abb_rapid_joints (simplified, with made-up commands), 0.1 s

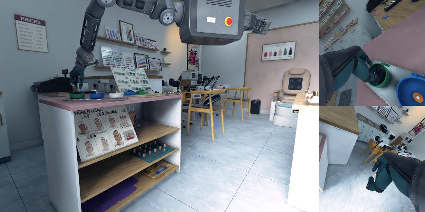R joints 98 70 -75 110 76 -82 40, 544 -332 1260, 1 0 -100, 100 -1 1, 11, tips 17 29 107, 17 65 108, 7 44 74, -10 40 66. L joints 51 107 -102 88 40 -11 79, 268 775 885, 0 4 -100, -73 -68 -2, 14, tips 15 -27 124, 15 -68 125, 7 -43 73, -10 -40 65. Torso joints 426. Base. Camera -900 531 916, 96 -25 -15, -25 -97 0
T_ROB_R: MoveAbsJ [97.8,70.3,-74.5,110.1,76.3,-81.8,39.8], v10, fine, tool0;
T_ROB_R: g_MoveTo 10.6;
T_ROB_R: Set_thumb [17.1,28.9,107.0];
T_ROB_R: Set_index [17.4,65.1,108.0];
T_ROB_R: Set_middle [6.6,43.9,73.9];
T_ROB_R: Set_ring [-9.9,40.2,65.9];
T_ROB_L: MoveAbsJ [50.6,106.8,-102.2,88.1,40.1,-11.3,78.6], v10, fine, tool0;
T_ROB_L: g_MoveTo 14.0;
T_ROB_L: Set_thumb [15.0,-26.9,123.9];
T_ROB_L: Set_index [15.2,-68.4,125.1];
T_ROB_L: Set_middle [6.7,-43.4,73.5];
T_ROB_L: Set_ring [-9.9,-40.0,65.5];
Set_torso [426.4];
Set_base [0.0,0.0,0.0];

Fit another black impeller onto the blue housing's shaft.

T_ROB_R: MoveAbsJ [97.8,70.3,-74.5,110.0,76.3,-81.8,39.8], v10, fine, tool0;
T_ROB_R: g_MoveTo 10.8;
T_ROB_R: Set_thumb [17.2,28.3,106.8];
T_ROB_R: Set_index [17.9,64.9,108.2];
T_ROB_R: Set_middle [6.5,43.5,73.5];
T_ROB_R: Set_ring [-9.9,40.3,65.3];
T_ROB_L: MoveAbsJ [52.6,109.1,-100.6,95.9,37.1,-16.3,78.8], v400, fine, tool0;
T_ROB_L: g_MoveTo 14.9;
T_ROB_L: Set_index [15.2,-66.4,125.0];
T_ROB_L: Set_middle [6.6,-43.5,73.6];
T_ROB_L: Set_ring [-9.9,-40.1,65.9];
